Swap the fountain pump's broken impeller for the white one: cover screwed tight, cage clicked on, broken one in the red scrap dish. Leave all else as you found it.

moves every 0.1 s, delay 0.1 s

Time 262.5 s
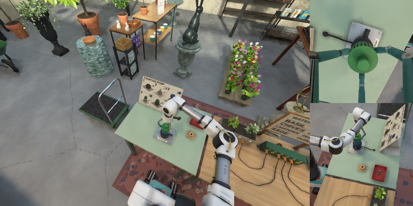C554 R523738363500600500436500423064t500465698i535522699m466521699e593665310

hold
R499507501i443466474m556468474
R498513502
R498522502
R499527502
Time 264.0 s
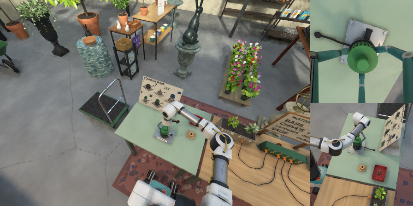C553 R523751365500600500436500423064t500464698i535520699m467520698e592672311

R500506502
R500502502
R499500502
R499499502
hold
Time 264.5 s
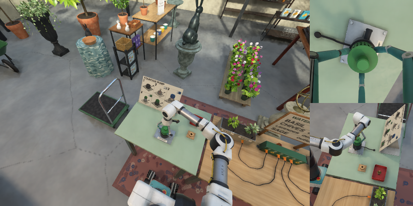C554 R523751364500600500436500423064t500464698i535520699m467520698e592672310

hold
R499501502t500522495i469482492m529482492
R499502502t500499500i500500501m500500501
Ri501500500m499500500
Rt500499500i501501500m499500500
Rt500499500i500501500m499500500
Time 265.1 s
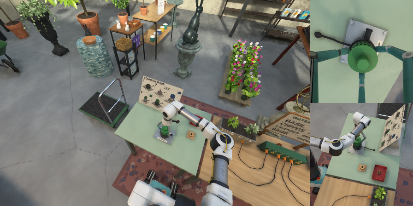C554 R523751364500600500436500423069t500462698i538522700m465522699e592672309

R500501501t500498500i501501500m498501500
R500496501t500489501i506504500m492504500
R500488501t500484501i512507500m488506500
R499476501t500481501i514508500m485508500
R499465500m489506500
R497458497i504502500
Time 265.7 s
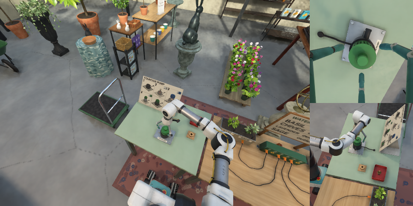C554 R523745363500600500436500423103t500442699i551530700m451529699e593670309

R496456493t500498500
R494460490m499500500
R494467489
R494477491
R496486495
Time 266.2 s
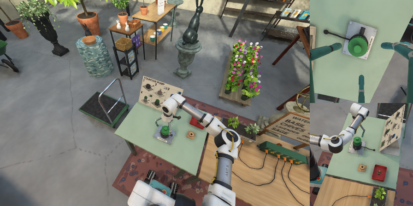C554 R521727359500600501436500423109t500439699i553531700m447531699e594660310

R498494498
R499498500
hold
R499501502
hold
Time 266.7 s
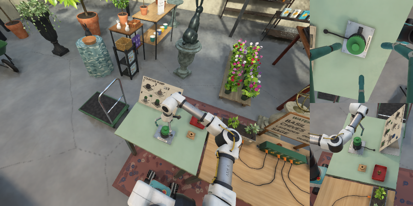C554 R520724358500600500436500423109t500439699i553531700m447531699e595658310

hold
hold
hold
hold
hold
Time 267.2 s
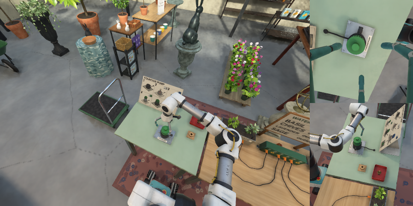C554 R520724358500600500436500423109t500439699i553531700m447531699e594658310

hold
hold
hold
hold
hold
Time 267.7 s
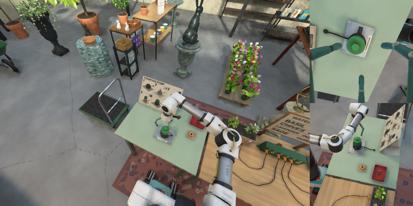C554 R520724358500600500436500423109t500439699i553531700m447531699e594658310

done
